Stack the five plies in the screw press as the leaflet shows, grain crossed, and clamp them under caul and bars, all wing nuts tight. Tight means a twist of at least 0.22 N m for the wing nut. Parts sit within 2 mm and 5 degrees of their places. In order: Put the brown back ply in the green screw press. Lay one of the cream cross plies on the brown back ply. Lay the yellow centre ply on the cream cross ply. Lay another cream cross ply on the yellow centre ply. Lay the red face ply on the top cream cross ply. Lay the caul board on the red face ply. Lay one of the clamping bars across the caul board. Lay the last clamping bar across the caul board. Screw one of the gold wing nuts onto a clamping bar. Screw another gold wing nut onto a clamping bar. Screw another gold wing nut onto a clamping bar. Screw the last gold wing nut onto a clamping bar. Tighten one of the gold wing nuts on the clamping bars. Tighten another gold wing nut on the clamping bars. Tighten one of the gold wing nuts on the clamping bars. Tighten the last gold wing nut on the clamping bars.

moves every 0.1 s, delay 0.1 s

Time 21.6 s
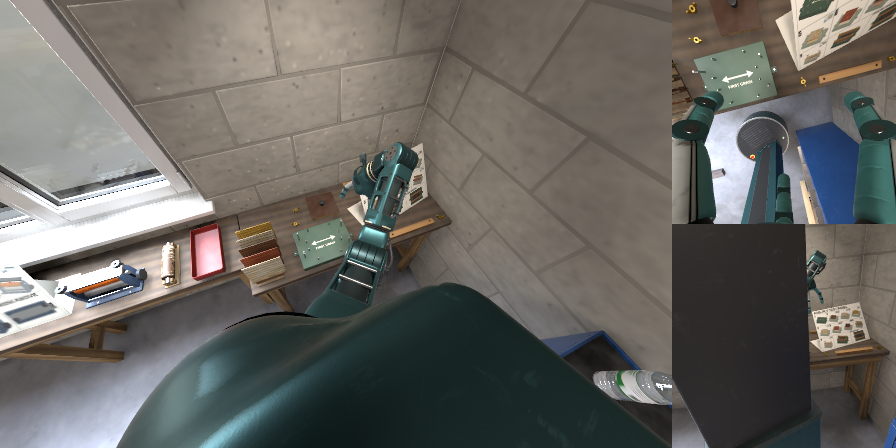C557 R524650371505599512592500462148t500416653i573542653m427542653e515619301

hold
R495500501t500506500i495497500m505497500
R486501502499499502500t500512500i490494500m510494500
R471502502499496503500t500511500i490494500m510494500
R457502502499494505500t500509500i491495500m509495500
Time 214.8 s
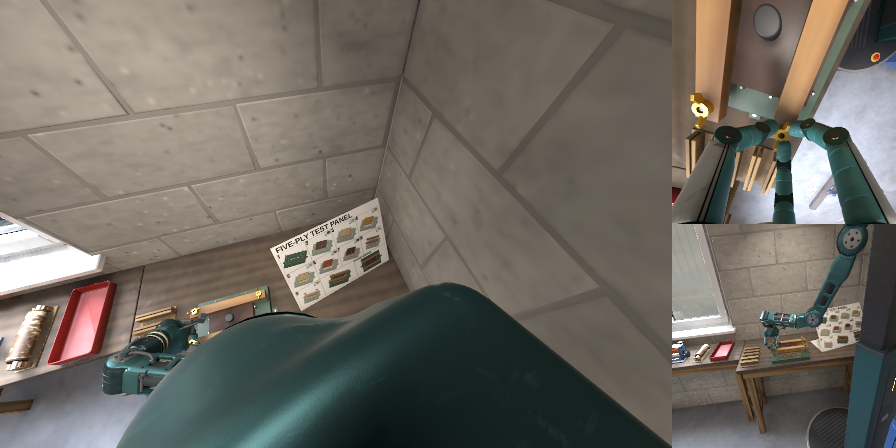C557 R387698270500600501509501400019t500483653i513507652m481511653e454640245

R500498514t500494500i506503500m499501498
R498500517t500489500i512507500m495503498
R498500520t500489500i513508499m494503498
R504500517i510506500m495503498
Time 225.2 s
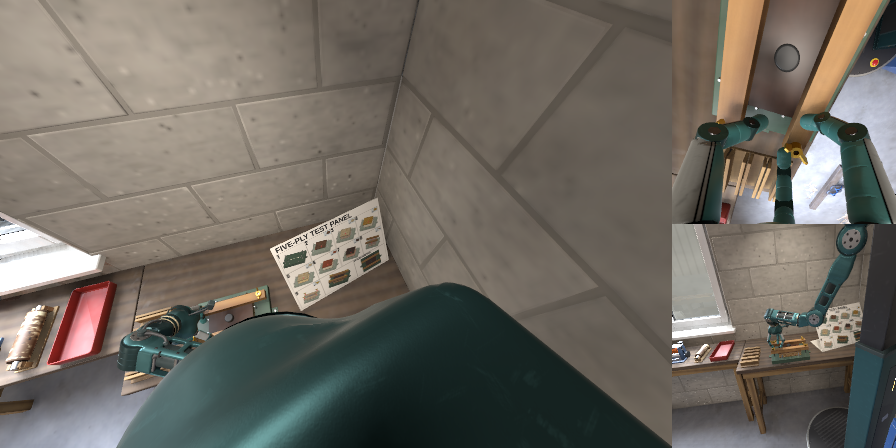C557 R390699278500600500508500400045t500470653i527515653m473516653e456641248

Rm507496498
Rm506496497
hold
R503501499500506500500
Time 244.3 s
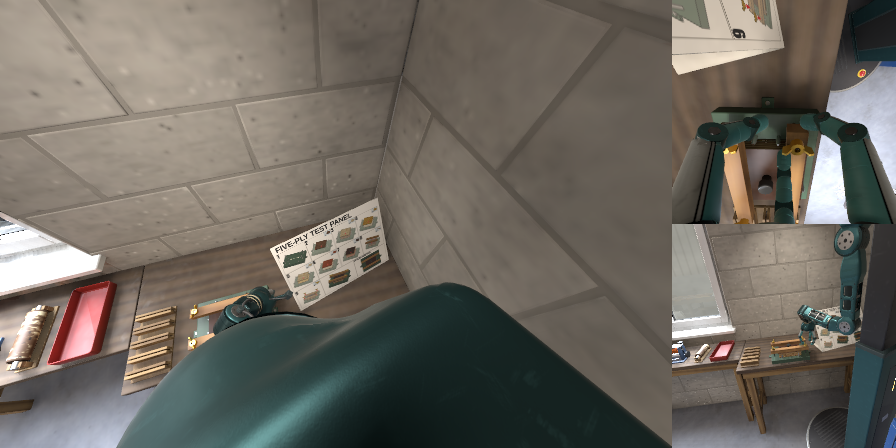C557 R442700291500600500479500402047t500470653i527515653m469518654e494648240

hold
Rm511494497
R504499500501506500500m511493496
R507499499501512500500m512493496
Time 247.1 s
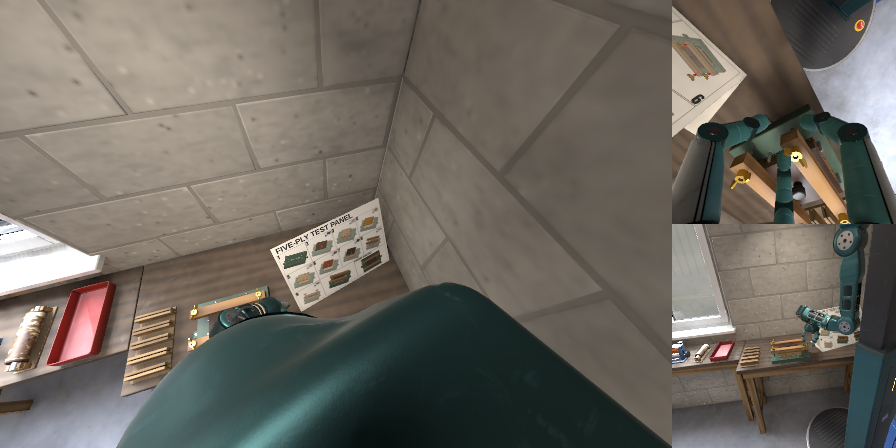C557 R448699285499600502430500429047t500470653i527515653m469518654e495648239

R504495498499498500500
R505490498500498503500
R503483495500496505500
R498480490499492506500m525486484
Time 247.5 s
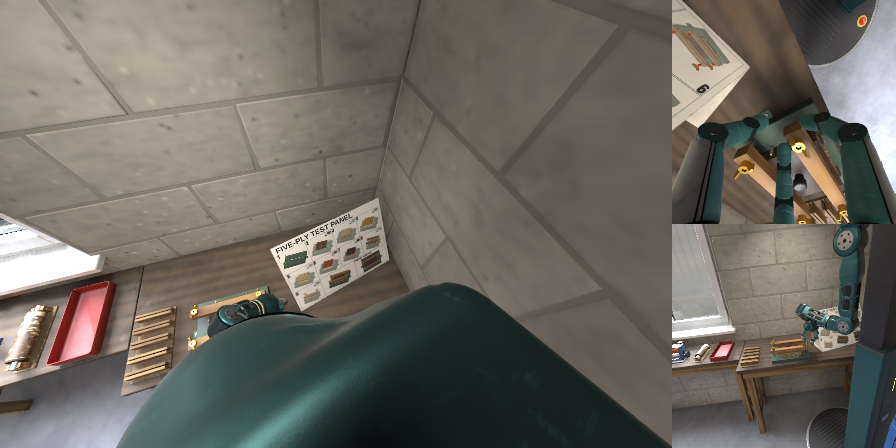C557 R447696286495600501432497427027t500470653i527515653m496502641e494648238

R479483490501484506500m491505506
R462491490501477502500m475514515
R450497489501471499500m473515515
R445500488501466498500m482510508
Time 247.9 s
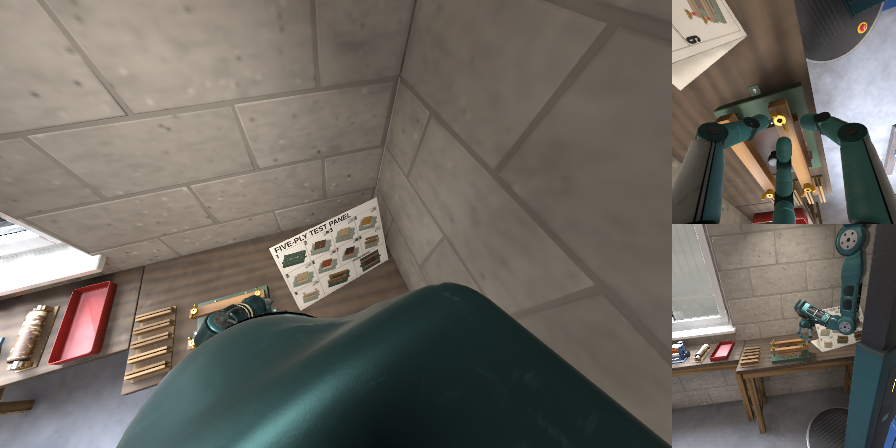C557 R432691282491600500459496409037t500470653i527515653m483510649e490648242

R444501486501465498500
R445501484502465498500
R445501484502465497500
R444501485502465497500
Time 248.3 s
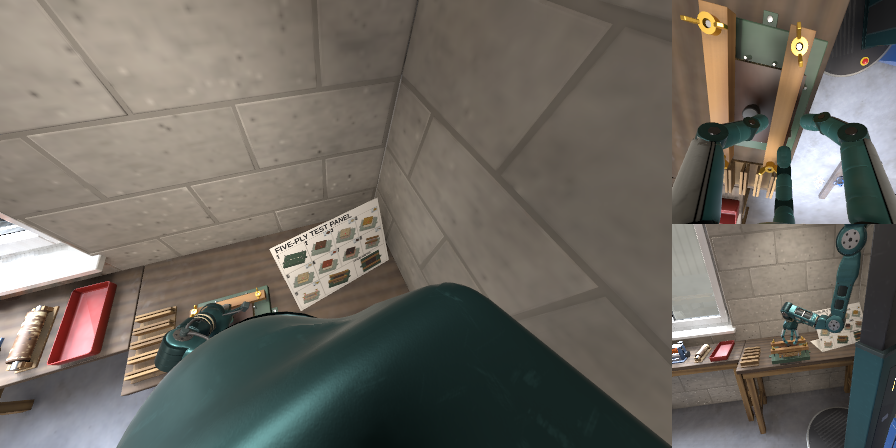C557 R408691275496600499511499401043t500470653i527515653m474515652e475647245

R445502486501466498500
R450502487501469498500
R462501490501476499500
R476500494500484500500
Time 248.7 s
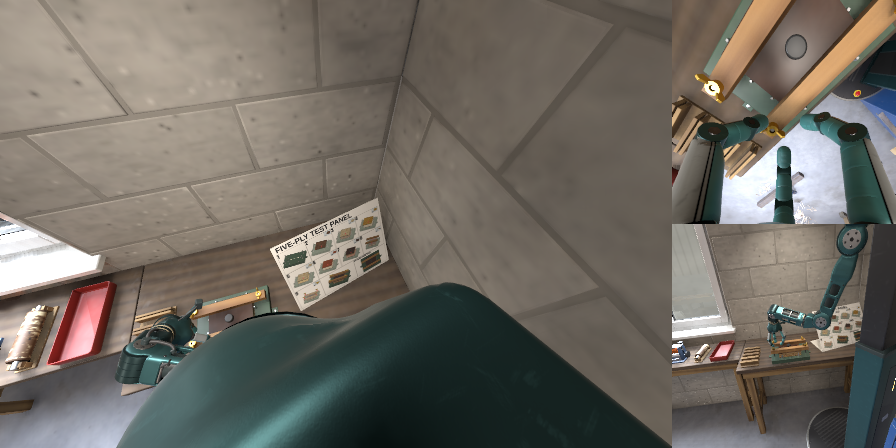C557 R387692270501600500553500415043t500470653i527515653m474515652e461643245

R489500497500492501500
R496499499
R500500500
hold
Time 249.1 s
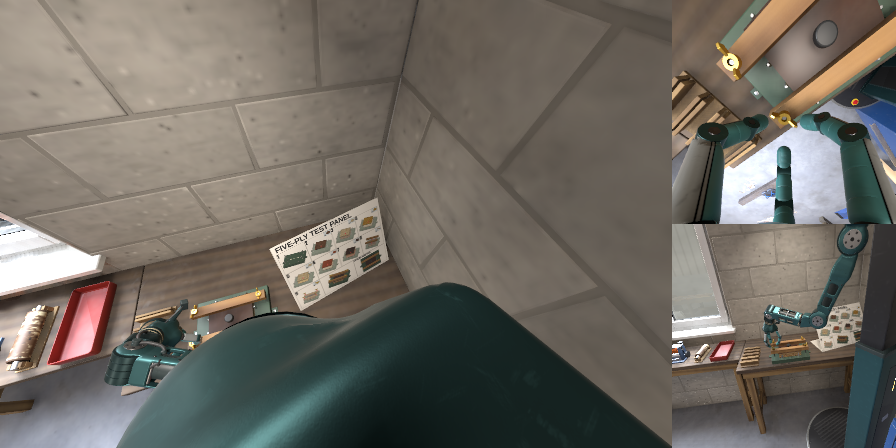C557 R384692269500600500559500419043t500470653i527515653m474515652e459642246

hold
hold
R498502499
R496506499
R495510498
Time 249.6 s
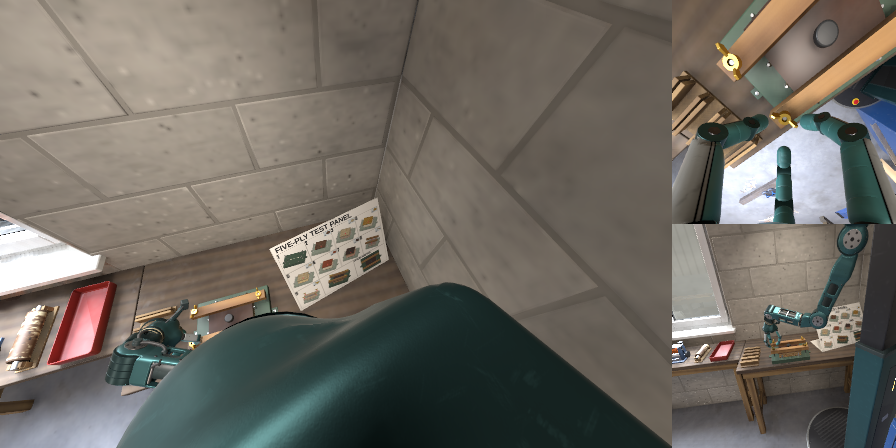C557 R383693269500600500559500419043t500470653i527515653m474515652e459642246

R496514498
R497513498
R497510498
R496506496500500500500
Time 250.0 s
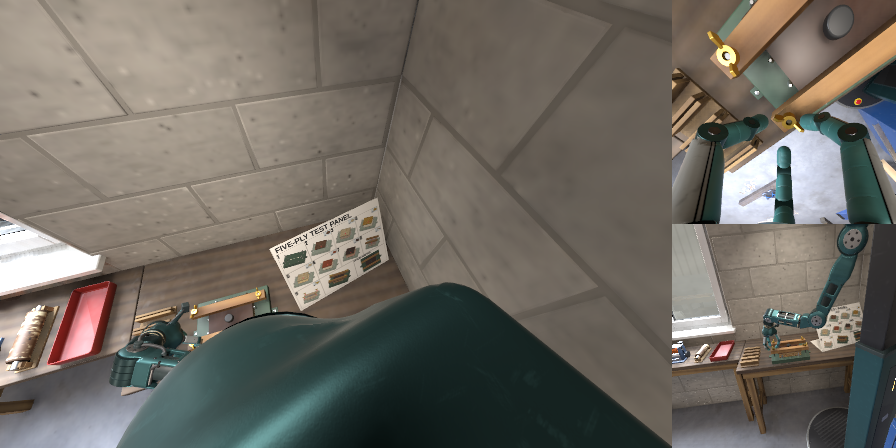C557 R382698268500600500559500419043t500470653i527515653m474515652e458642245

R494503494
R492501493
R491500492i498499499
R491500491i495497499
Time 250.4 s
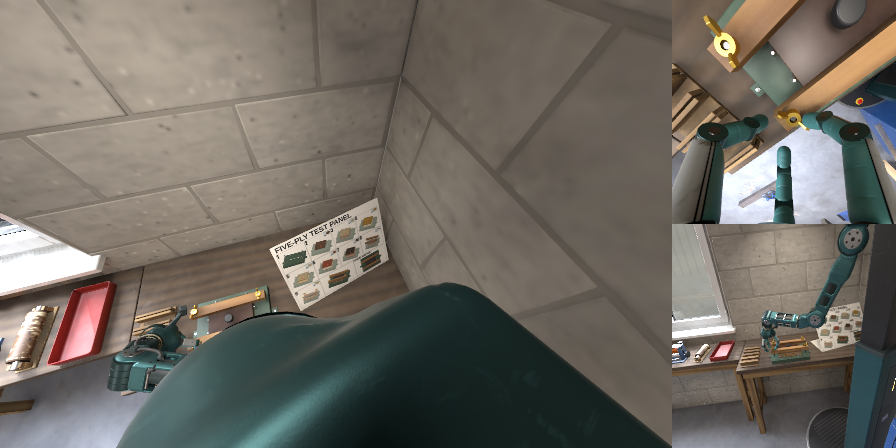C557 R379699266501600501559500420048t500470653i532519654m474515652e454640244

R490501490i492495498
R490501490i489493498
R491501490i485491497
Ri482489496
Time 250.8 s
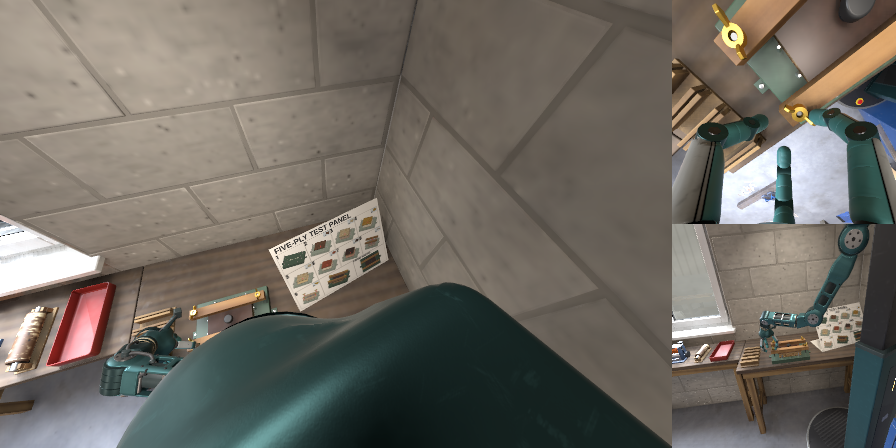C557 R377699264502600501560500420052t500470653i538522654m474515652e451639243

Ri479488495
Ri477487494
Ri475486493
Ri473485492
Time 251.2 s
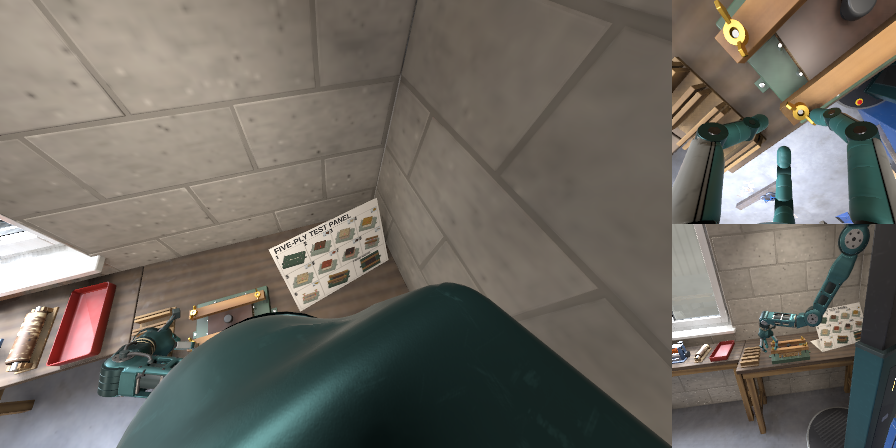C557 R376699264502600501560500420052t500470653i537522654m474515652e451639243

R496500492i472484491
R497499492i471483490
R494499491i471483489
R490499489i472484489
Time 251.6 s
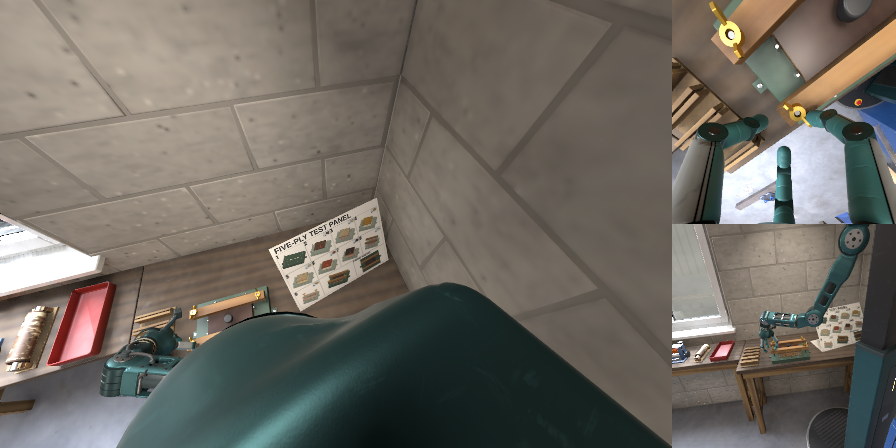C557 R378699264502600501560500420048t500470653i532519654m474515652e452640243

Ri471483488
Ri470483487
hold
Ri469482486
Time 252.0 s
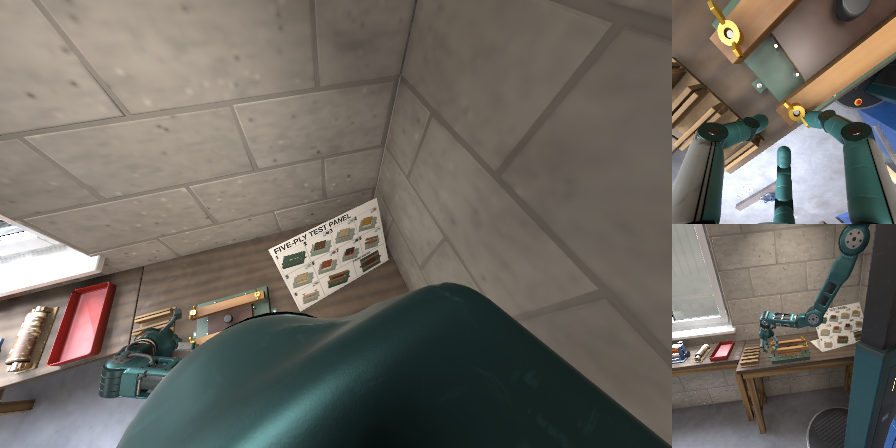C557 R377699264502600502560500420047t500470653i532518654m474515652e452640243

R490499491i468482485
R492499492i468481484
R493499494i468481484
R495498497i468482484
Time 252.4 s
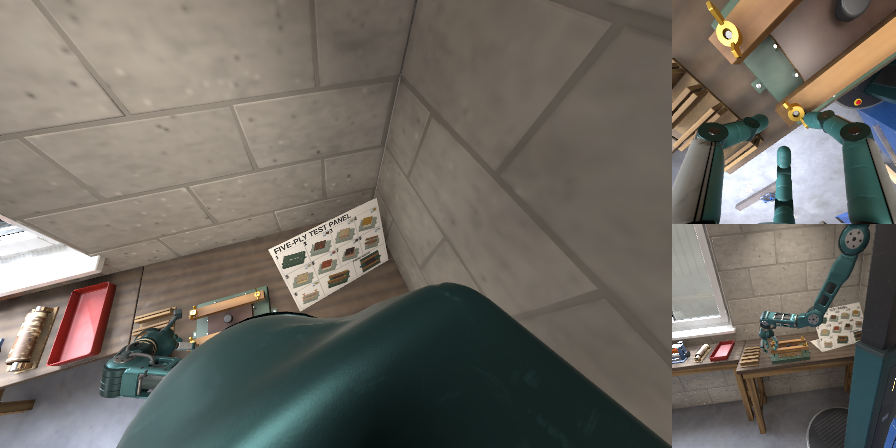C557 R378700264502600501560500420045t500470653i529517653m474515652e452640243

R497495499i469482484
R496489499i471483484
R494481500499502503500
R495476501496506505500i475486485
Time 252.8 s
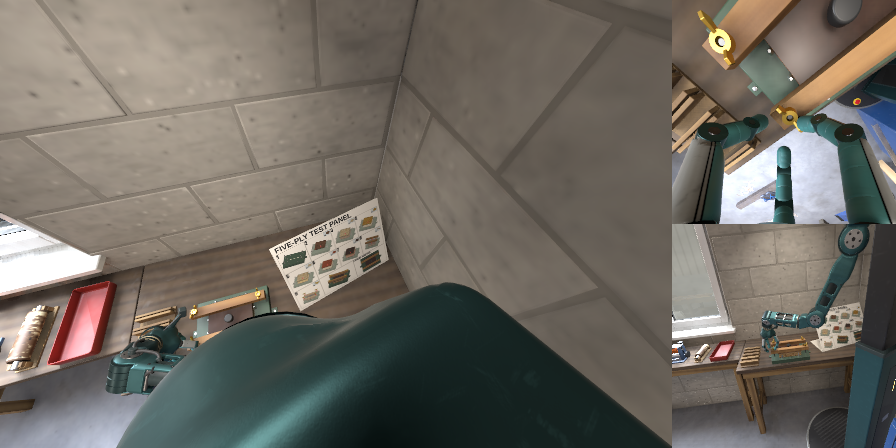C557 R381698266502600500559499419040t500470653i522513652m474515652e455641245

R499478503491512507500i478487486
R509489509487520508500i512507507
R513496512483526511500i523514513
R515500513481528512500i524514512
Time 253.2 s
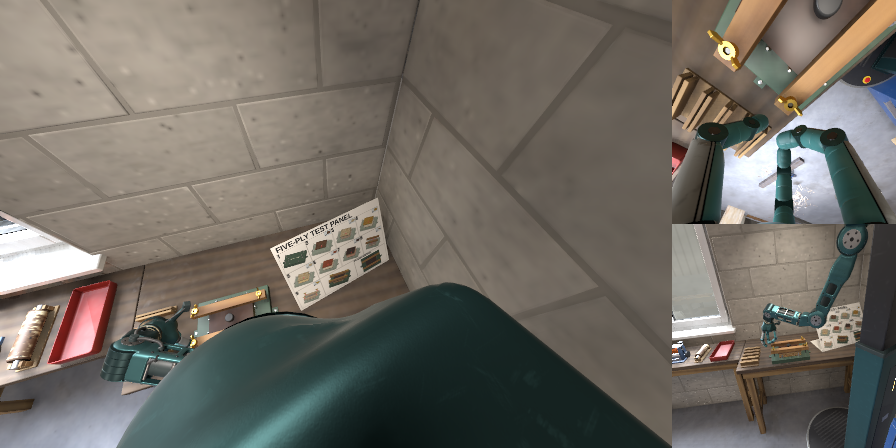C557 R382691268488598487540493409028t500470653i506504643m474515653e461643248

R516501513481530513500
R515501511482531512500i507504502
R514501510482531511500
R513501510482531511500
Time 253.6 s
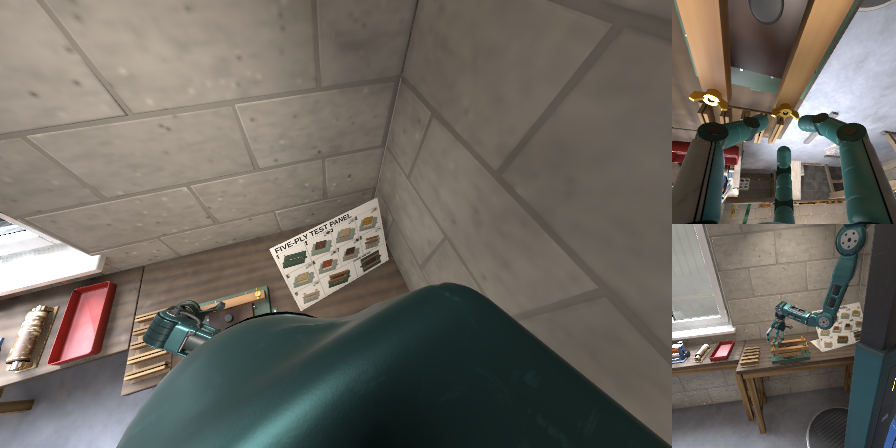C557 R387691272460587472500469405043t500470653i525515652m474515653e472646249

R514502510482531511500
R514502510483531510500
R514501510483532509500
R514501510483532509500
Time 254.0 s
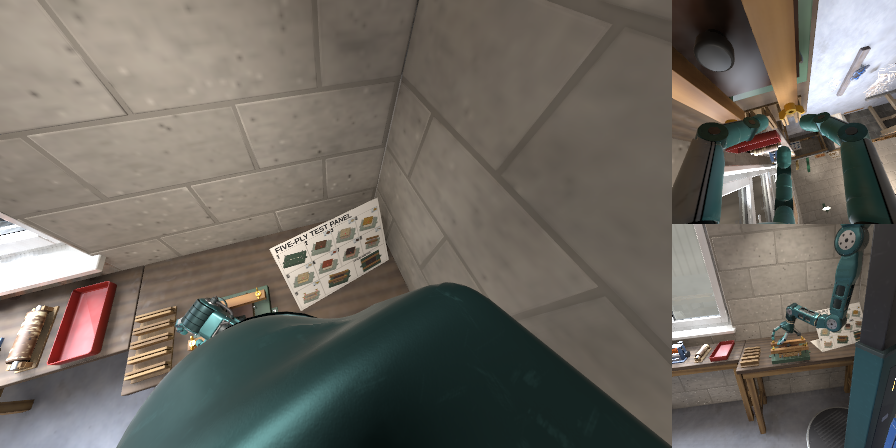C557 R392691277434571476465443426043t500470653i526515652m474515653e483648245

R513502510483532509500
R513502509482533508500
R513501509482533507500
R513501510483533506500
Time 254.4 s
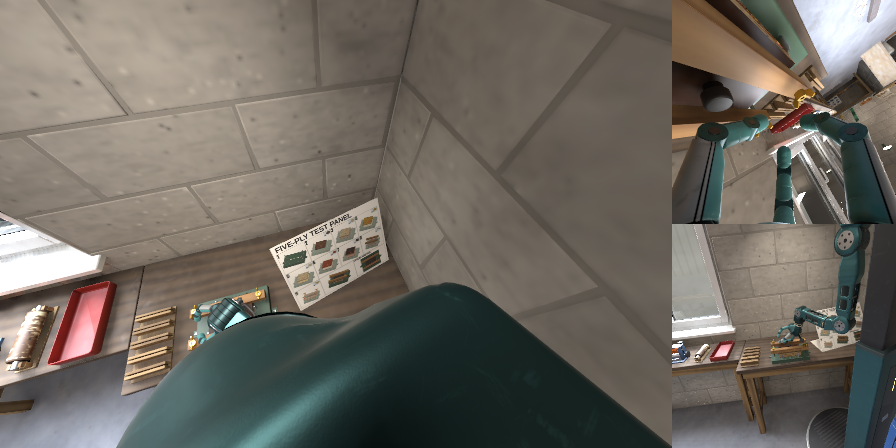C557 R398691282418558496447422467043t500470653i526515652m474515653e491648241

R513501510483533506500
R512500509483533506500
R512500509482533505500
R512501509482533504500
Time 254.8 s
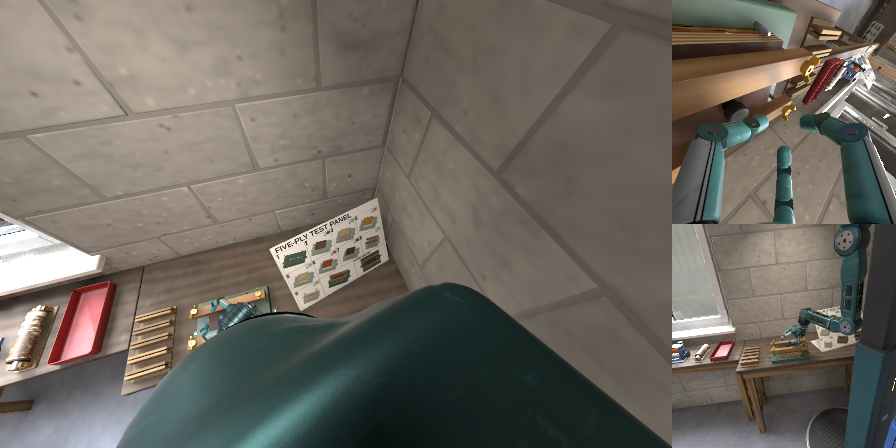C557 R404691287418553524450415515043t500470653i526515652m474515653e496648237

R512500510482533504500
R512500510482533503500
R511500510481533503500
R510500511481532503500
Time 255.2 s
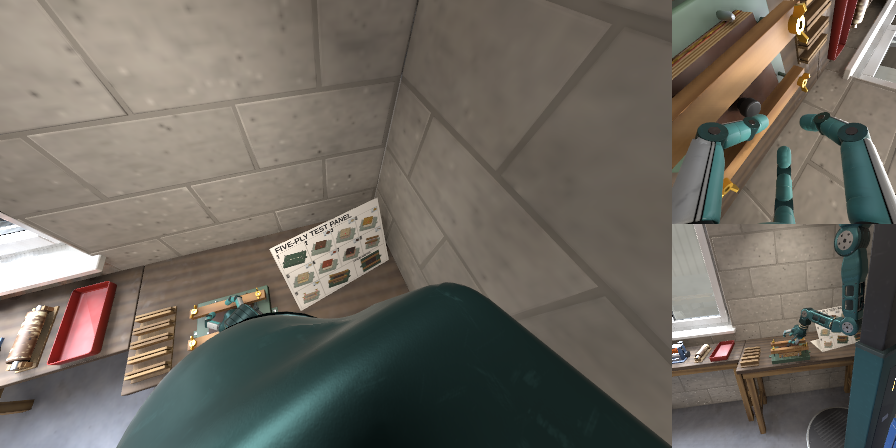C557 R409691291433559546473423558043t500470653i526515652m474515653e496648237

R512500511481532502500
R512499511480532501500
R511499511479532500500
R511500512479532500500
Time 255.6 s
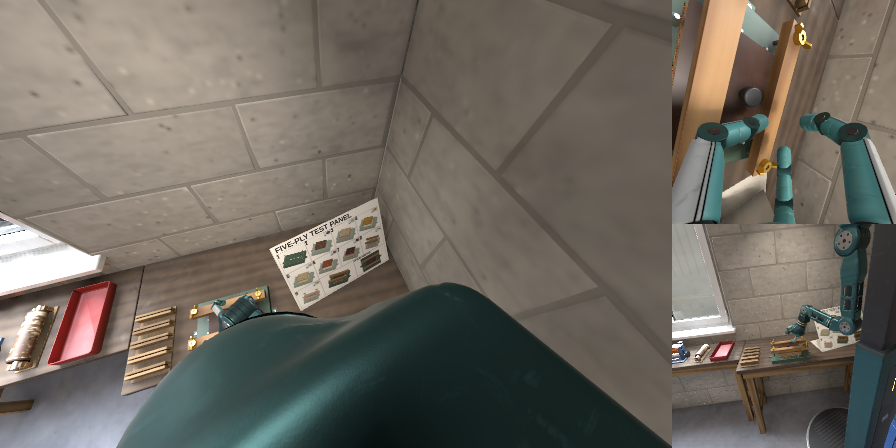C557 R415691296457572554511445583043t500470653i526515652m474515653e492648240

R511500513479532499500
R512499513479531499500
R512499513478531499500
R513500513477530498500
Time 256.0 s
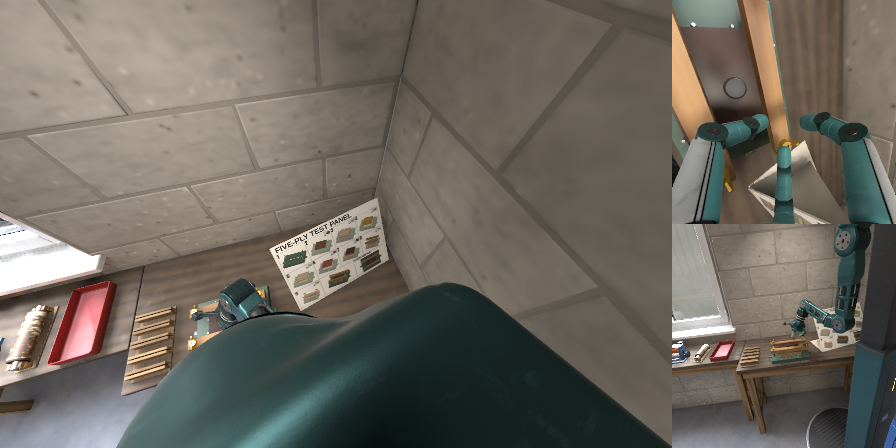C557 R421692301481589542551472582043t500470653i526515652m474515653e485648247

R513500514477530498500
R512500514478529497500
R511500512479526497500
R509500509484519498500
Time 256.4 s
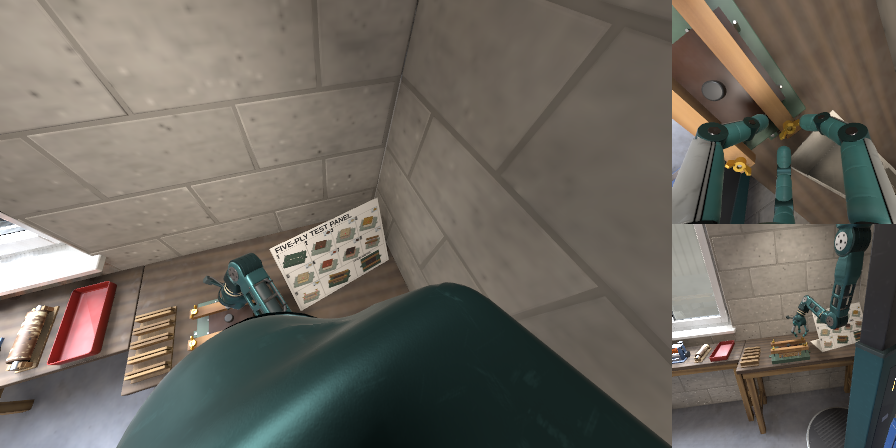C557 R427692306498599514582494557043t500470653i526515652m474515653e480646257

R506500506490512499500
R503500503495506500500
hold
hold
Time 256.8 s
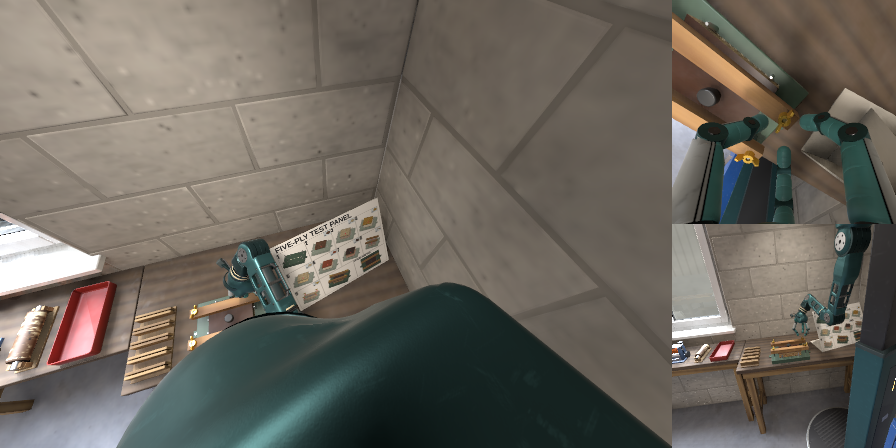C557 R429692308500600500590500544043t500470653i526515652m474515653e479645260

hold
hold
R499500500500498499500
R499501499500495500500
R498502499500491500500
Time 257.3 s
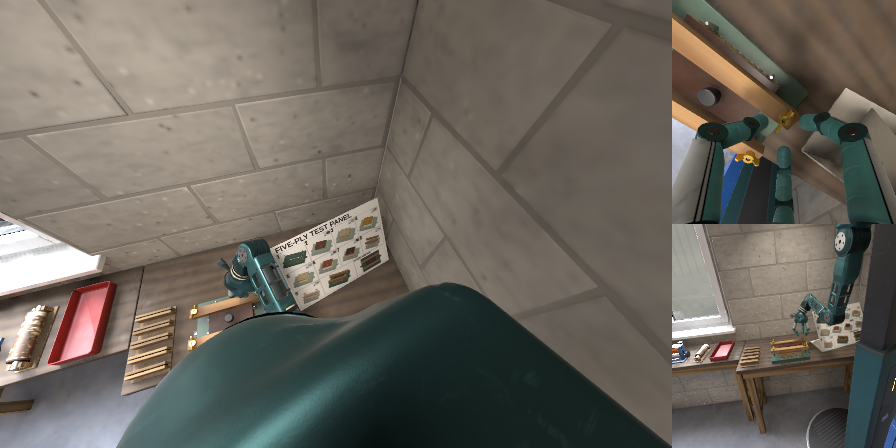C557 R429692308500600500589500546043t500470653i526515652m474515653e478645261

R497502499500488500500
R496502499500486500500
R496503499500485500500
R496504499500485500500
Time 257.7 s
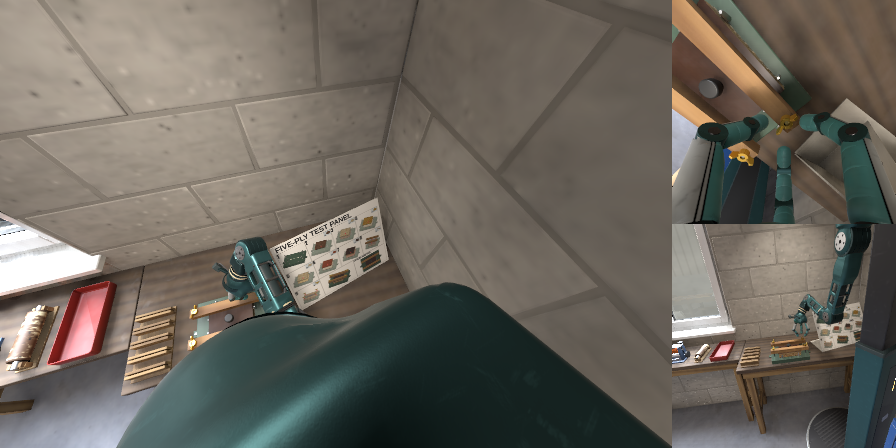C557 R427693308500600500579500562043t500470653i526515652m474515653e476644264

R497505499500487500500
R498508499500490500500
R499510500500494500500
R499510499
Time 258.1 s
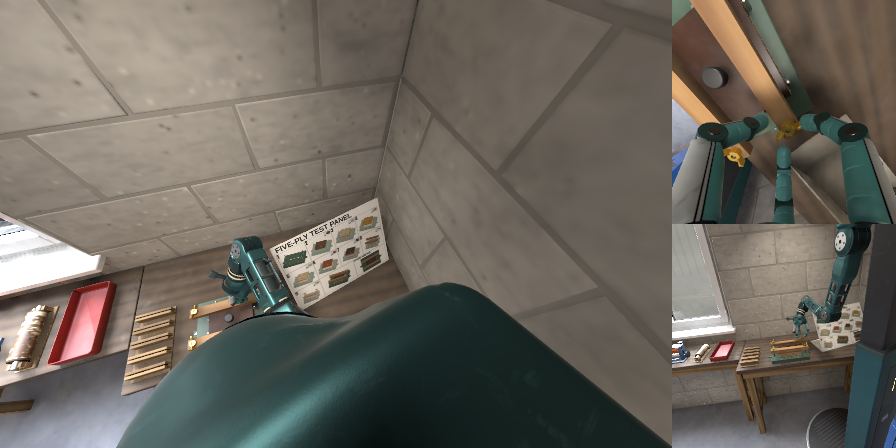C557 R426696307500600500566500575043t500470653i526515652m474515653e474643266

R497509499
R494506497
R492502496
R490500496
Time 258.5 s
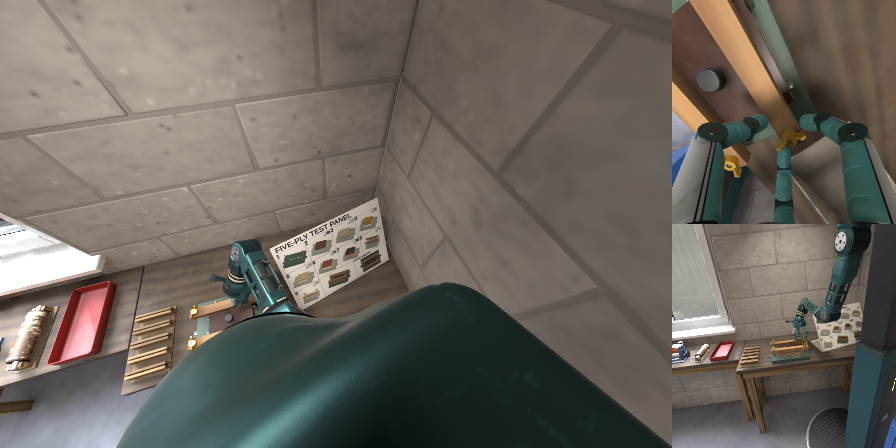C557 R424699307500600501566499575045t500470653i526515652m472516653e473643265

R489501494
R488501494m506496499
R488501494499500501500m510494498
R489501495m514492497
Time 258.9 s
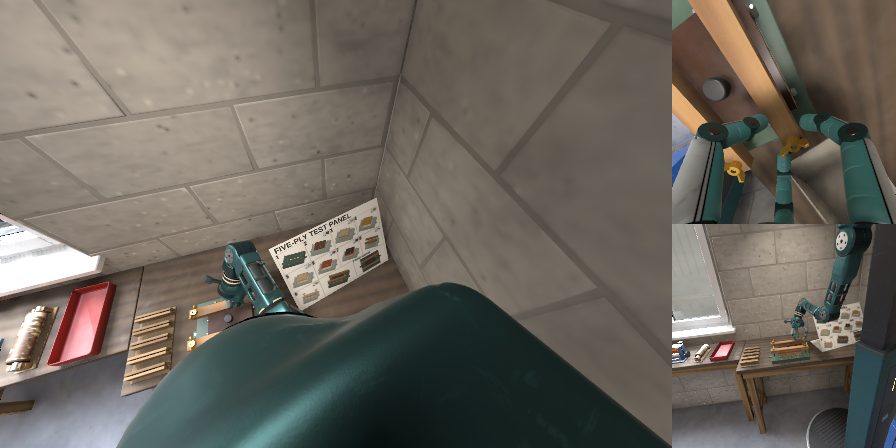C557 R421699306501600501565499576052t500470653i526515652m462522655e471643266

R489501494m518489496
Rm522487495
R492501494m526485493
Rm529483492
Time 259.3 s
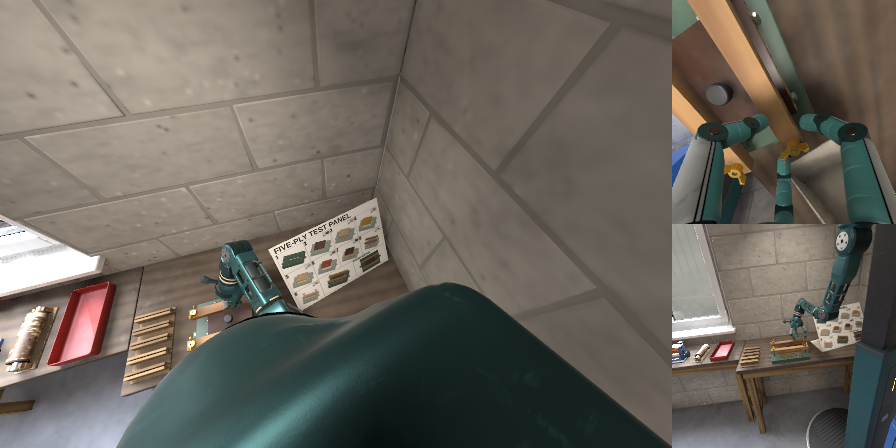C557 R419699306501600501564499577055t500470653i526515652m459524655e469642266

Rm531482491
Rm533481489
R494500493m535480488
R495500493m537479486
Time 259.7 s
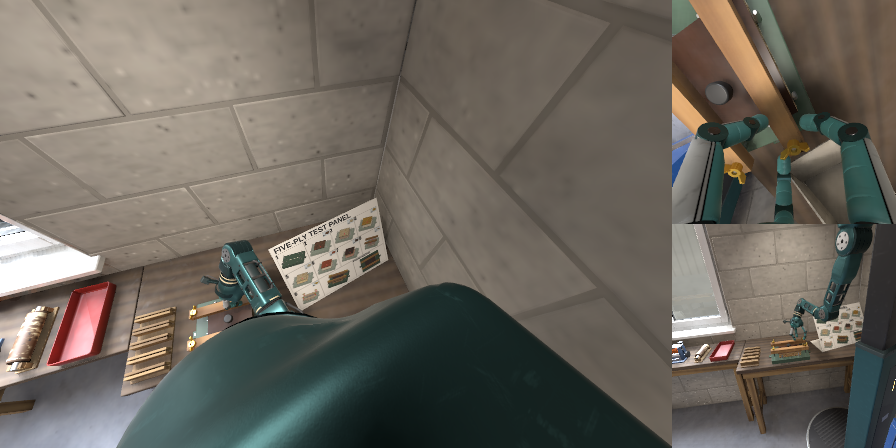C557 R420699305501600501564499577052t500470653i526515652m462522654e470642266

R492500492m537479485
R489499493m536479484
R488499493m536479483
Rm537479482
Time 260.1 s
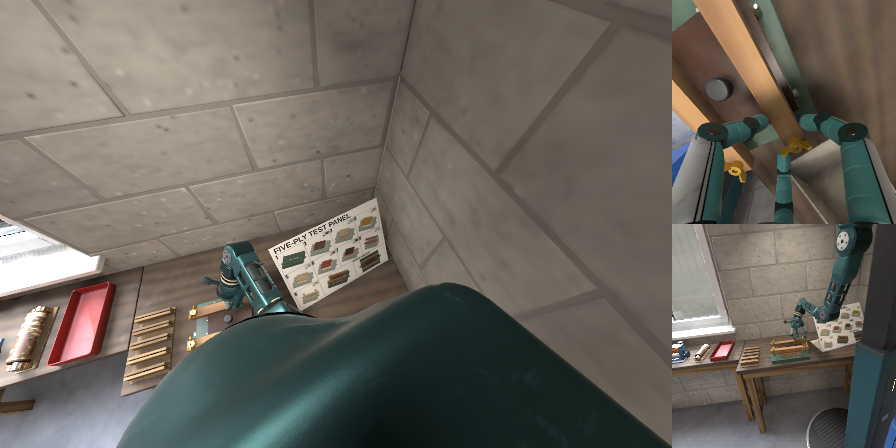C557 R420699305501600501564499576049t500470653i526515652m467519654e470643265

Rm538478481
hold
Rm538478480
hold
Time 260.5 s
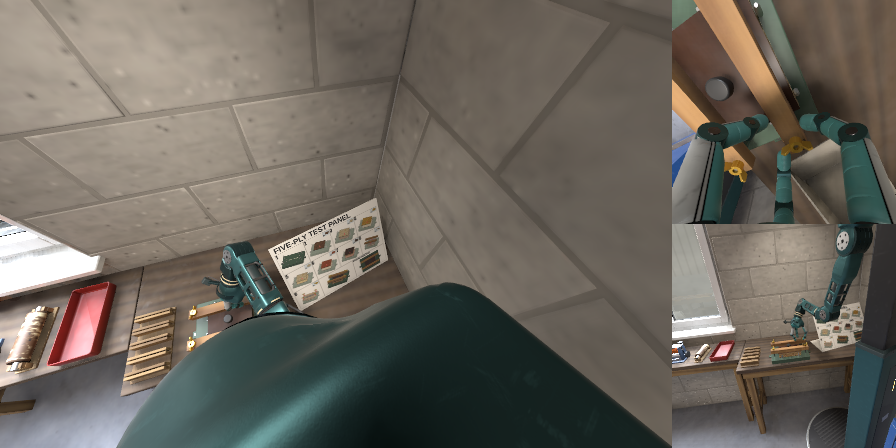C557 R420699305502600500564499576048t500470653i526515652m468518654e470643265

R489499495
R491498496
R493498498
R496497500
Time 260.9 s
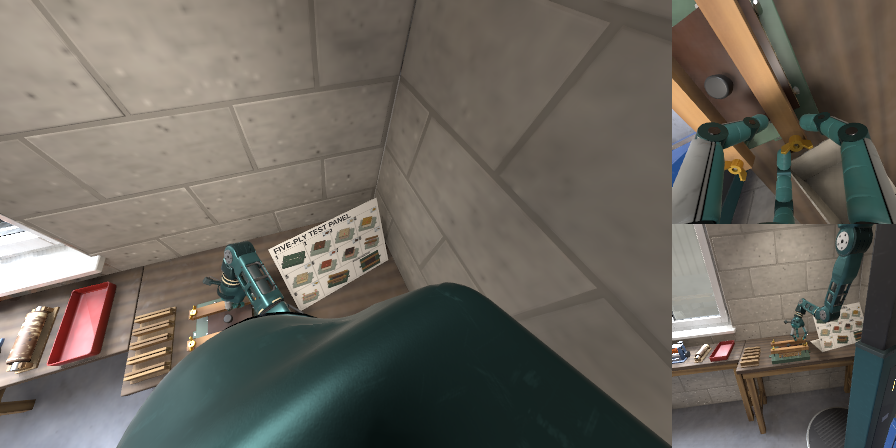C557 R422700305501600500565499576045t500470653i526515652m472516653e471643265

R496491500
R494483501
R489471504504501505500
R485462509508501509500m526485483
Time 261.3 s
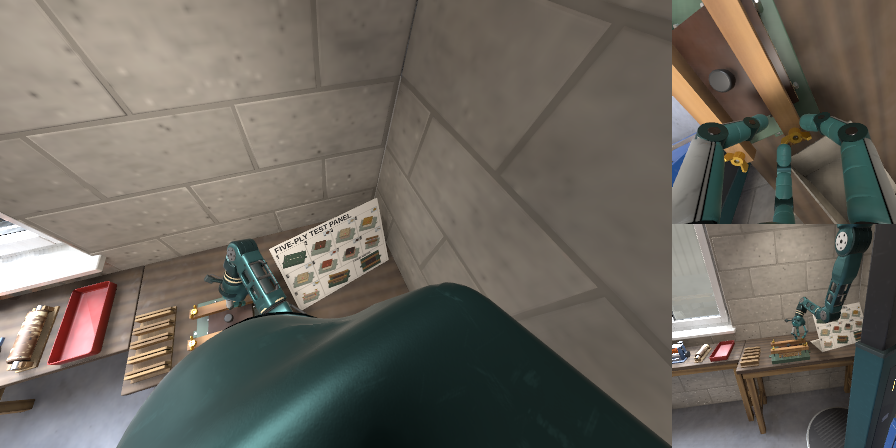C557 R422693306497600503565500576027t500470653i526515652m496502641e473643265

R485460513513501514500m490506506
R482456519519502521500m475514515
R480455521521502524500m474515515
R479457521521501524500m483510507
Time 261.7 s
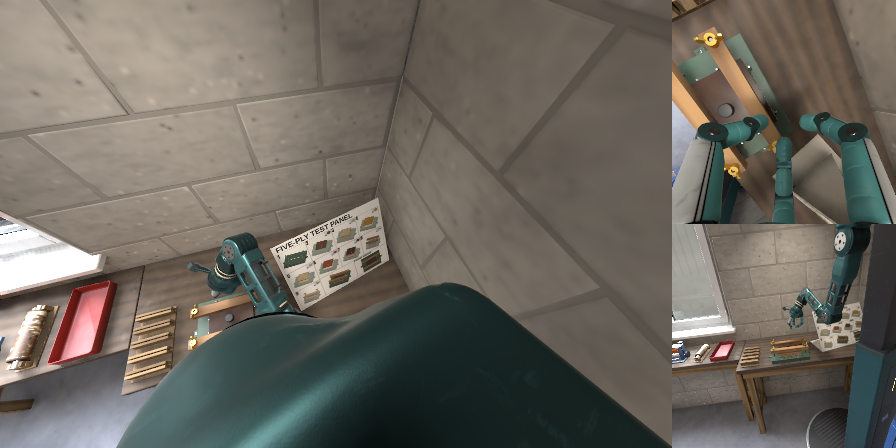C557 R414674314471592527567499574037t500470653i526515652m482510650e477645261

R482467516517501520500
R487478511512501513500
R492489505507500507500
R497496502
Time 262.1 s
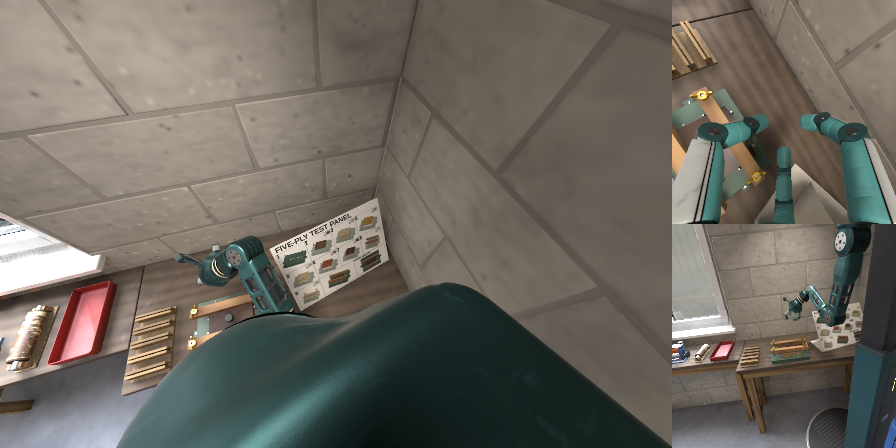C557 R407663320453577544568499574043t500470653i526515652m474515652e480646258

hold
hold
hold
hold
hold
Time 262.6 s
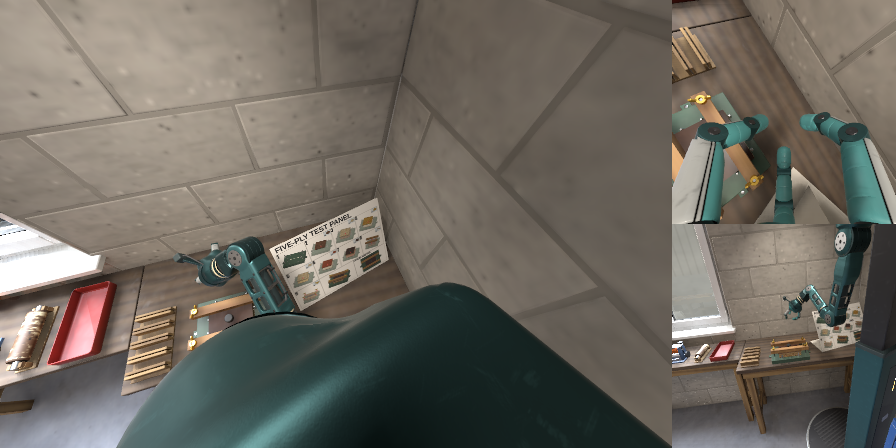C557 R407663320453577544568500574043t500470653i526515652m474515652e479646258

hold
hold
hold
hold
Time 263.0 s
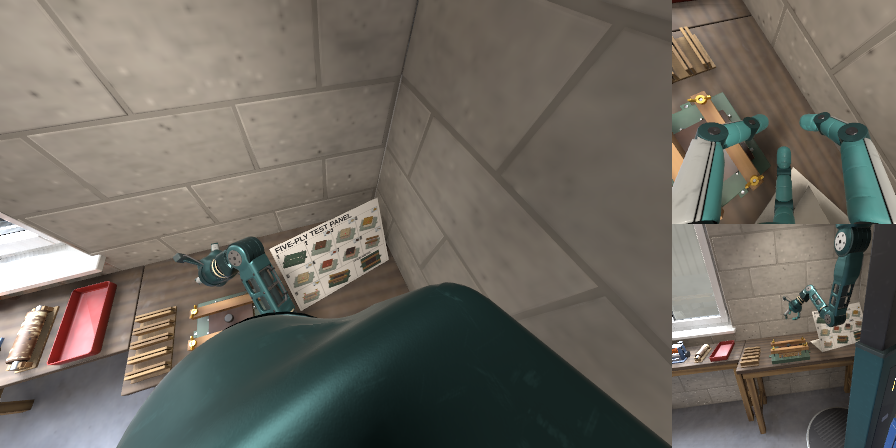C557 R407663320453577544568500574043t500470653i526515652m474515652e479646258

hold
hold
hold
hold
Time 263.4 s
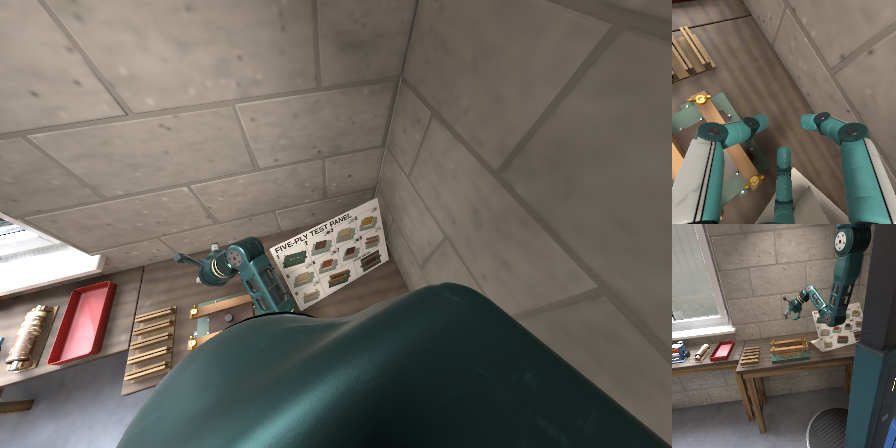C557 R407663320453577544568499574043t500470653i526515652m474515652e480646258

done
